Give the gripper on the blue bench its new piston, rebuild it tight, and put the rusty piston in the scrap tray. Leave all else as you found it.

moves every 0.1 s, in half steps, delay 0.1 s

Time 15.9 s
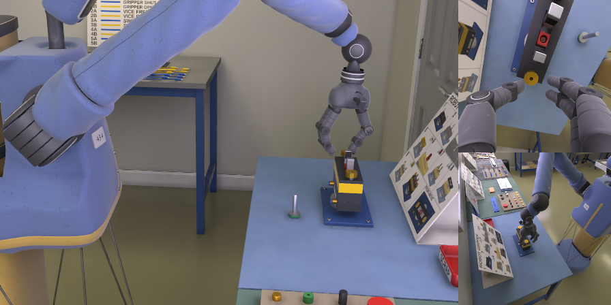C520 R578636631493600499401492486042t500469676i515533678m485533678e505516558

R470496451e488492449
R466496486
R480498516
R491500531
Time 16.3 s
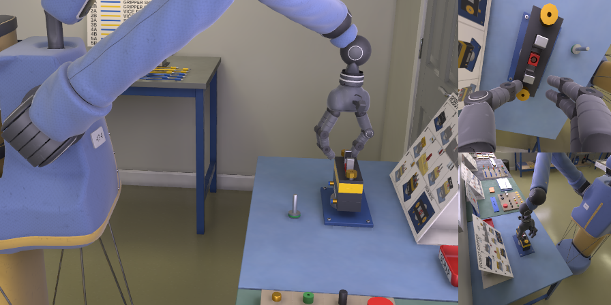C520 R574635624494600499401494486048t500463677i515533678m485533678e502514549

R494500537t500503500
R488500538t500507499
R482498534t500510499
R475498525t500512498
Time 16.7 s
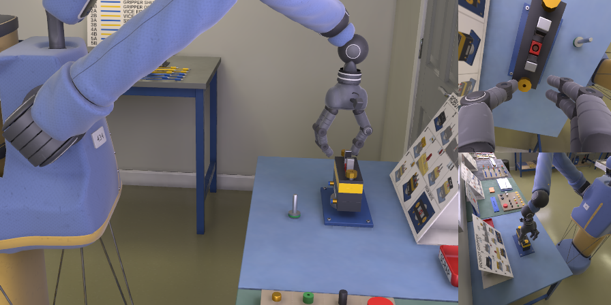C520 R574635630494600499401494486054t500457678i515533678m485533678e503514553

R470498516t500514498
R467498514t500515497
R478498515t500516497
R516498514t500511497
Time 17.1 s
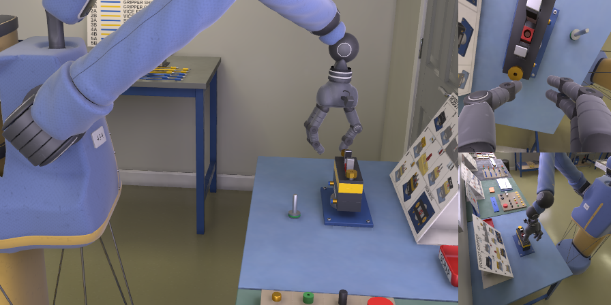C520 R569635634494600499401493485043t500468676i515533678m485533678e503513553

R552500512t500499500
R557502491t500493501e513516529
R545498469t500492502e505508506
R521494469e501504492
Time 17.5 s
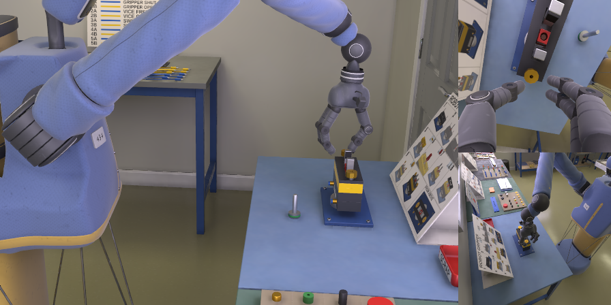C520 R579635632492600499401492486043t500467676i515533678m485533678e504516558

hold
hold
R498498504
hold
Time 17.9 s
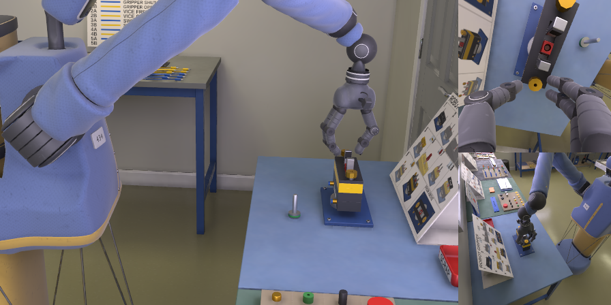C520 R580635630493600499401493486045t500466676i515533678m485533678e504516557

hold
R479498472
R462496450
R464496470
